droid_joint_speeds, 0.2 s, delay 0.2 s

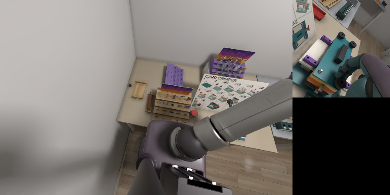R joints 53 47 0 125 44 -31 -8, 263 -361 118, 1 -1 -100, 0 -100 1, 33, tips 15 26 124, 25 71 126, 7 77 127, -10 41 66, -21 39 60. Torso joints 867. Base. Camera 2 162 881, 42 8 -90, 19 -98 0

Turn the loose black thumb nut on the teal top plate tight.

[0.15, -0.01, 0.00, 0.04, -0.20, -0.01, 0.06, 0.83, 0.000, 0.000, 0.000, -0.004, -0.008, 0.000, 0.000, -0.016, -0.006, 0.000, 0.000, 0.000, 0.000, 0.000, 0.000, 0.000, 0.000, 0.000, 0.00]
